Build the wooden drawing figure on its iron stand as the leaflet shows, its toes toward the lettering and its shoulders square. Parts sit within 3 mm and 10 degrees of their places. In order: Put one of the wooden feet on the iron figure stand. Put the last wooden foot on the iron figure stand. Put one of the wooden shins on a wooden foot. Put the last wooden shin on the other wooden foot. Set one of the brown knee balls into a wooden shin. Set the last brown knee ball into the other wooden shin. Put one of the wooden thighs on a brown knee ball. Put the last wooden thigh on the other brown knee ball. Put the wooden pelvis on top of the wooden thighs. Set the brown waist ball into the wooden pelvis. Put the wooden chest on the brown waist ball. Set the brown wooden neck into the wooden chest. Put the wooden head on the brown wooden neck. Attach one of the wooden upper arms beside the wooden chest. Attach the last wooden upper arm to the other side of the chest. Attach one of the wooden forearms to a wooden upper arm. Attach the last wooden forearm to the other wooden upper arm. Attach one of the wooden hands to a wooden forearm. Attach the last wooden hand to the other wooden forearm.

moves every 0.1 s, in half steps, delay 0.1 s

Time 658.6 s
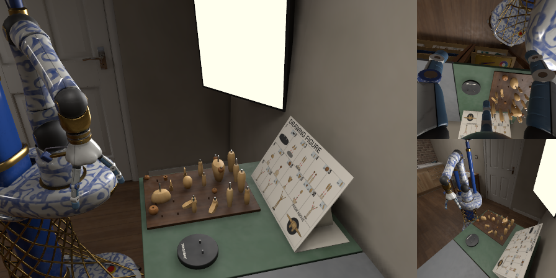C529 R415641438500600500519500598142t500418647i571541647m429541647e366546495

hold
R500494500
R500482500e500482500
R500466500e501464499
R500454500e500456500
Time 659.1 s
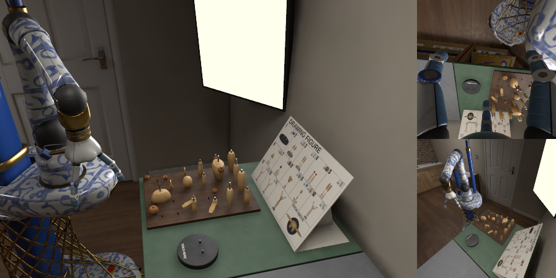C529 R415638438500600499519500598142t500418647i571541647m429541647e366545496

R500448500e497458503
R500454500e499460501
R500462500e500462500
R500462500e500462500
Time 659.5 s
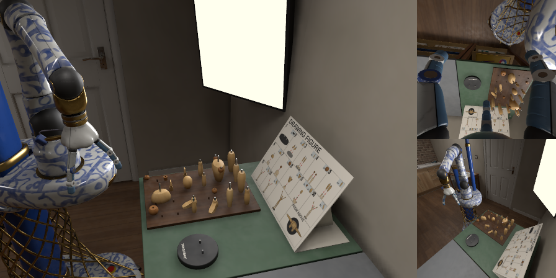C529 R415627438500600500519500598142t500418647i571541647m429541647e366535496

R500470500e503462497
R500486500e504472496
hold
hold
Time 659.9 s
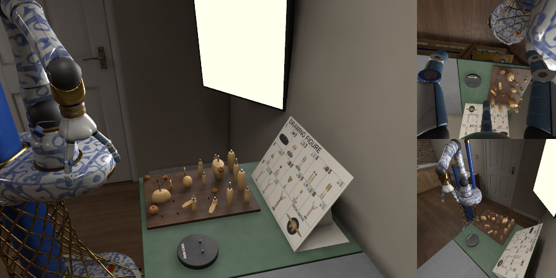C529 R415622438500600500519500598142t500418647i571541647m429541647e366528495

R500498500
hold
hold
B502495508
B507486522
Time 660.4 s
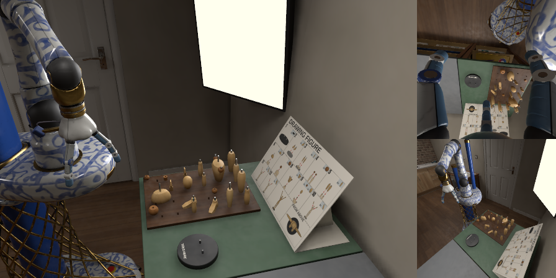C529 R415622438500600500519500598142t500418647i571541647m429541647e366528495

B512477537
B516469550
B520464559
B522460566
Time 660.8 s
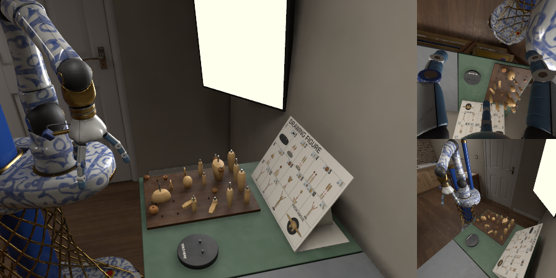C529 R425622435500600499509500600142t500418647i571541647m429541647e370528487

B522459567
B521460564
B519464558
B515472546
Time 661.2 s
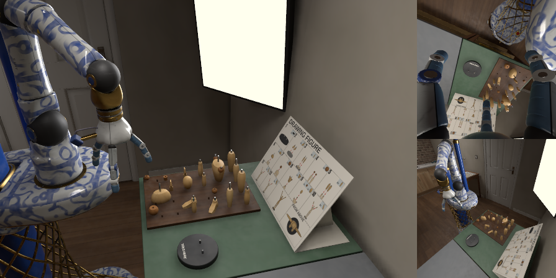C529 R442622432500600500488500599142t500418647i571541647m429541647e378528471

B511480532
B505490516
hold
hold
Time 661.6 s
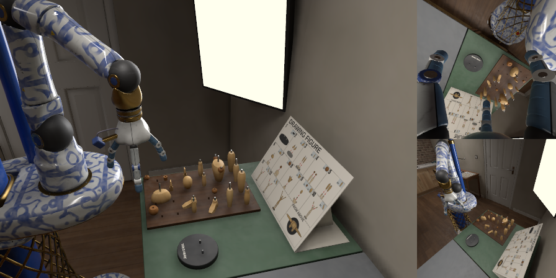C529 R452622432500600500478500598142t500418647i571541647m429541647e384528464

hold
hold
hold
R505496507t500501500i499500500m501500500
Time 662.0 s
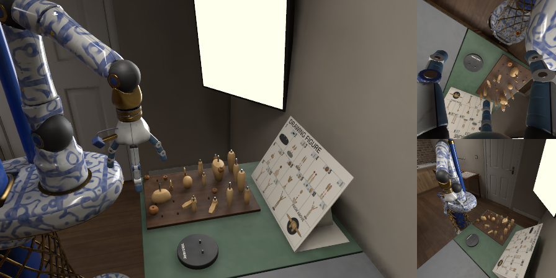C529 R452622432500600500478500598142t500418647i571541647m429541647e384528464

R512498514500502500500t500507500i494497500m506497500
R525514526500510500500t500512500i490494500m510494500
R537534539500522500500t500511500i490494500m510494500
R547550549500542500500t500509499i491495499m509495499
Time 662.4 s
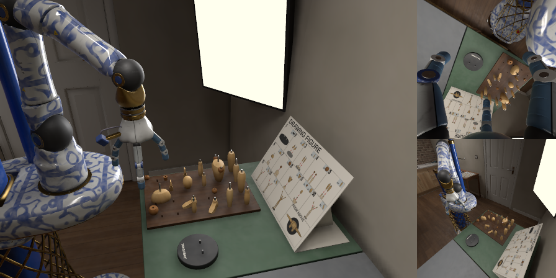C529 R455623435500600500482500598134t500425647i565538647m435538647e386528464

R552558553500560500500t500506500i491495500m509495500
R552560556501566499500t500505500i491494500m509494500
R550560554500568497500t500505500i490494500m510494500
R550562554500570497500t500507500i490494500m510494500
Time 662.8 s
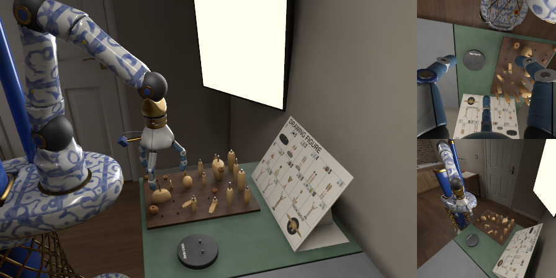C529 R466636447499600500522500597110t500435647i554531647m446531647e398529460

R550562554500568497500t500508500i490495500m510495500
R552562553501568499500t500508500i490494500m510494500
R553560554501570499500t500508500i490494500m510494500
R550562554500570497500t500508500i490494500m510494500
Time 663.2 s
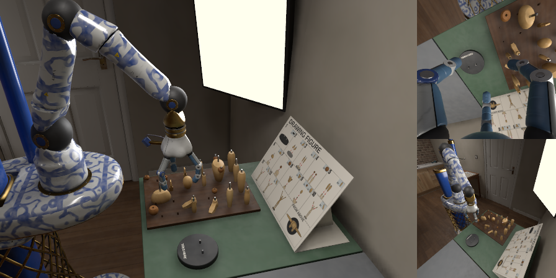C529 R477650459499600500569501573087t500443647i542525647m458525647e415534460

R550562554500568497500t500509500i489494500m511494500
R552562553500568497500t500510500i490494500m510494500
R552562553500568497500t500512500i495497500m505497500
R550562552500568497500t500512500i496498500m504498500
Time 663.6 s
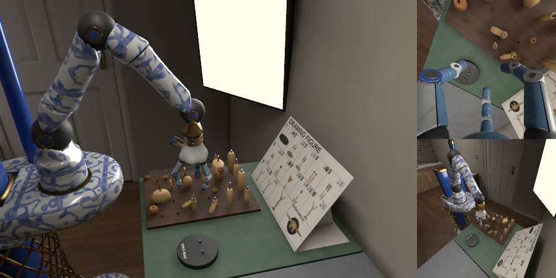C529 R488664472499600500596501527062t500454647i531518647m469518647e432543466

R550562552500566497500t500512500
R549564550500558497500t500507498i488493496m512493496
R546562545500544497500t500502500i499499500m501499500
R530554530500526497500t500502500
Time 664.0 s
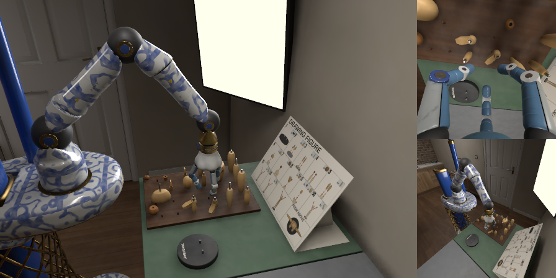C529 R499678484499600500598501479045t500468646i526515646m474515646e445555477

R516542515t500501501
R507522504501502499500
Ri501501500m499501500
hold
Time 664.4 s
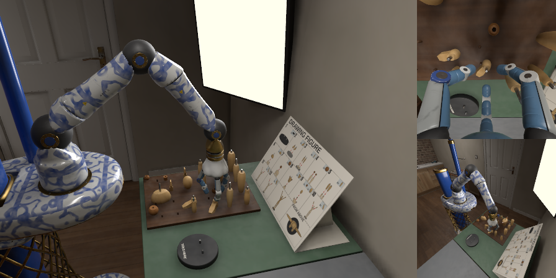C529 R503688488499600500594500467044t500469647i526515647m474515647e451563481

hold
hold
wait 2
R499512499t500506500i495497500m505497500
R497524500500498500500t500511500i490494500m510494500
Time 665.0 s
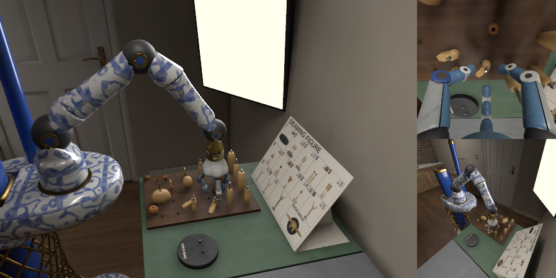C529 R503688488500600500594500467045t500469647i526515647m474515647e451563481

R499526501t500512500i490494500m510494500
R500524500500498500500t500512500i489494500m511494500
R500524500t500502499i497498499m503498499
R499522499t500506498i493496497m507496497
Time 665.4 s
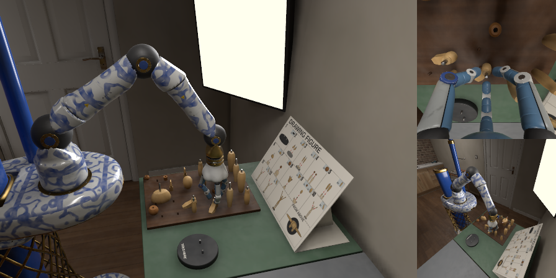C529 R503693488500600500595500468022t500481647i517510647m483510647e453566482

R500514500t500504500i496498500m504498500
Rt500503499i497498499m503498499
Rt500505498i493496497m507496497
Rt500509495i488493493m512493493
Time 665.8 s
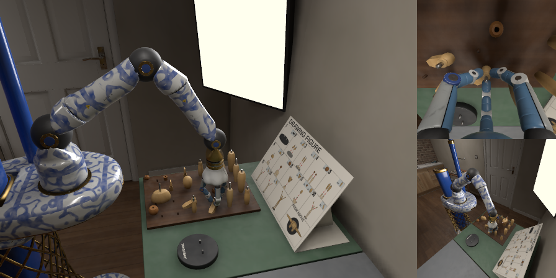C529 R503696488500600500595500469014t500485647i513508647m487508646e454568482

R499502501i488493493m513493493
Rt500510495
hold
Ri488494493
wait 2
R499480501
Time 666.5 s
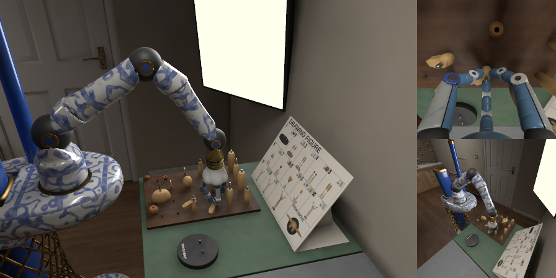C529 R503696488500600500595500469012t500485646i512507646m488507645e454568482

R499456499
R494438489501502499500t500506497i493495496m508496496
R491428481500508500500
R485436470500518500500i492494496m509496496
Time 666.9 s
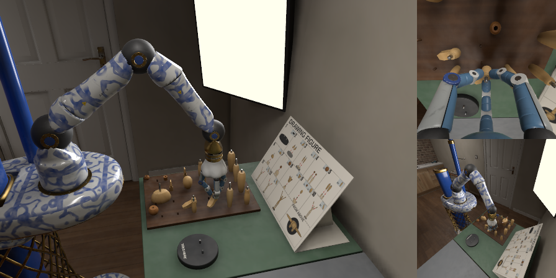C529 R502686487501600500594499467012t500486645i512507645m488506645e450562481

R480452460500528500500t500507497i491494495m510495495
R478466453499532501500t500509496i489493494m512494494
R477476449500534503500i488492493
R476484446501534501500
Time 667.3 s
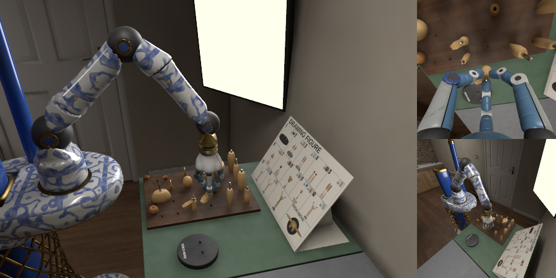C529 R498676477501600500585499448011t500486646i512507646m488507645e443553477

R478488442500534500500
R482492440499534501500
R483498438499534501500
R487500440500532500500
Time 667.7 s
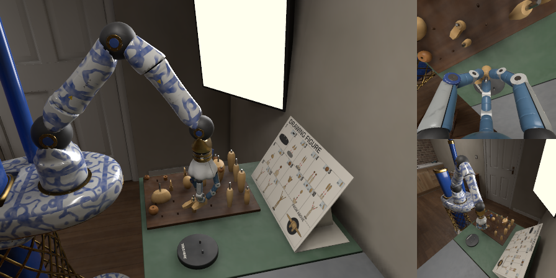C529 R493674464500600500569500427011t500486646i512507646m488506645e440549472

R489502438500532500500
R490508440499534501500
R493516439499534501500
R496526445500530500500
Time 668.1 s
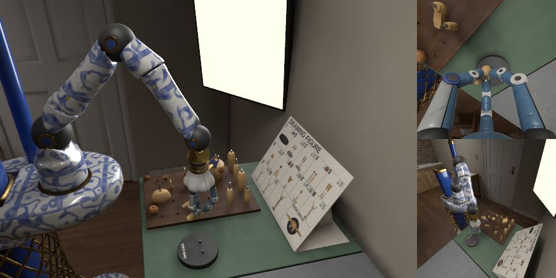C529 R491675450500600500547500412011t500486646i512507646m488506645e441549468

R495534452500526500500
R497540468499516499500
R499538486499506499500
R500524497
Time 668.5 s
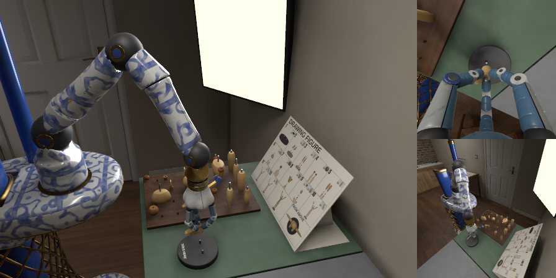C529 R490683441500600500533500405011t500486646i512507646m488506645e446554463

hold
R499500501500500500500
hold
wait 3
R500502500
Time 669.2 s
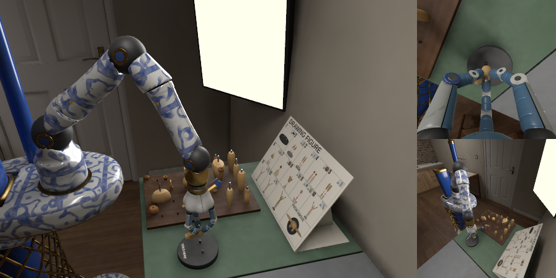C529 R490685441500600500532500405011t500486646i512507646m488506645e447556462

R499504499500496500500
R499508499500492500500
R500510500500492500500
R500510500500494500500
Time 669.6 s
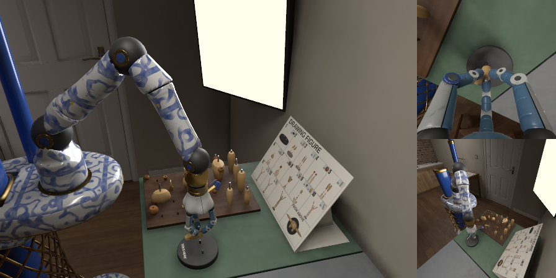C529 R490687441500600500536500407011t500486646i512507646m488506645e448557462

R500510500i489492493m512495493
R500510500
R500510500
R500510500
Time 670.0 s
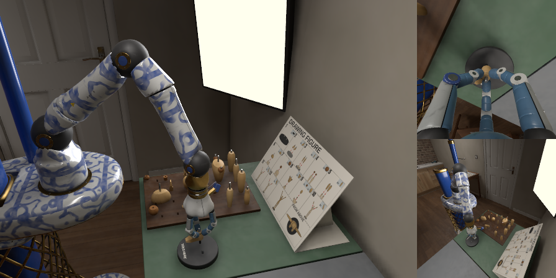C529 R490689441500600500538500407011t500486646i512507646m489507645e449558461

R500510500t500506498i493494496m508497497
R500510500
R500508500
R499506499t500504498i494498497m505496497
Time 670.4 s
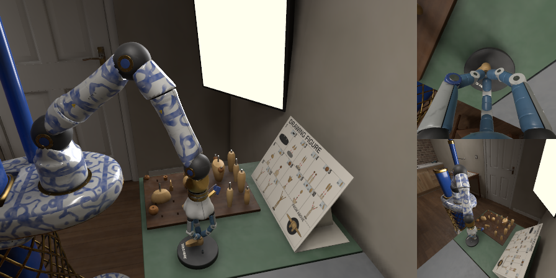C529 R490691441500600500538500407003t500489645i508503643m493505644e450560460

R500500500t500505498i494498497m505496497
Ri493498497
hold
hold
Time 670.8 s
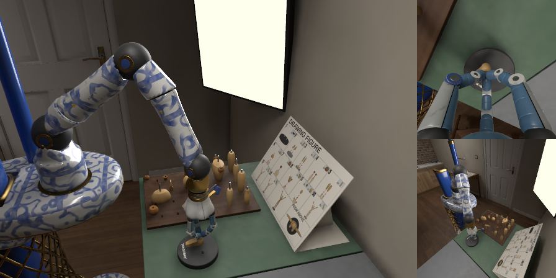C529 R491691441500600500538500407002t500489645i508503643m493505644e450560460

Rt500505497i494497497
hold
R499498499t500506497i493496496m507495496
R499488499t500505498i494497497m506496497
R500476500t500503499i497498499m503498499
R500472500t500500501i499501501m499500501
R500472500i498500500m501500500
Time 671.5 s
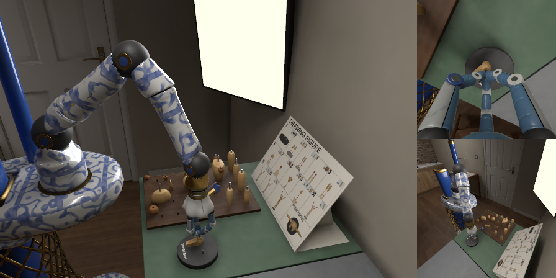C529 R490688441500600500538500407000t500492644i506502643m496503643e449558461

R500482500t500497502i504504503m495503503
Rt500497502
hold
Rt500498501i502502501m497501501
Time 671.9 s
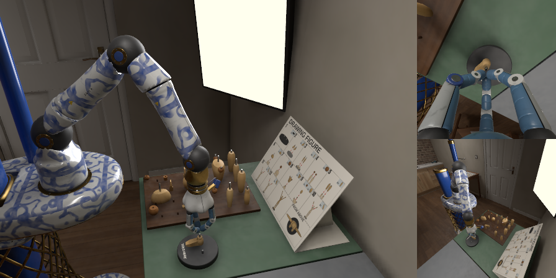C529 R490685441500600500538500407004t500489646i509505646m492505645e447556462

R499492507t500493500i506504501m493504501
R496482516500498500500t500488500i511506501m489506501
R496480534500484500500t500484500i515508500m486508500
R492482556500462500500t500487500i512507500m488507500
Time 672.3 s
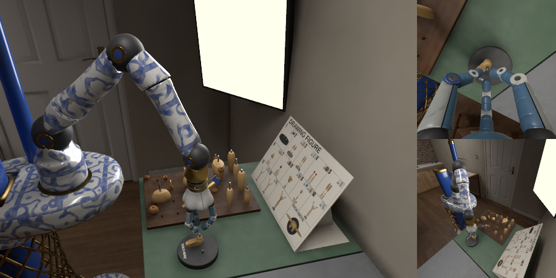C529 R490683443500600500538500408017t500483647i514508647m485508647e446554463

R492486568500446500500i508505500
R489490571500438500500
R489494571500434500500
R490494573501432501500
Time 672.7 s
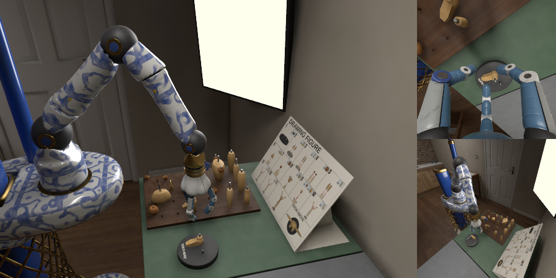C529 R488680457501600500570499428044t500470647i526515647m474515647e442550468

R492496571501434501500
R492498571500434500500
R490500573500434500500
R489504571500434500500
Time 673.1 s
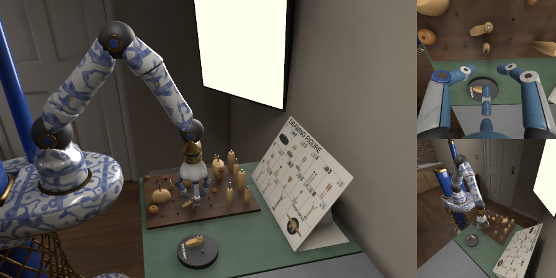C529 R486679473501600500596499473045t500470647i526516647m474515647e439549472

R490512567501438501500
R491522560501446501500
R495530544500464500500
R497536524500484500500
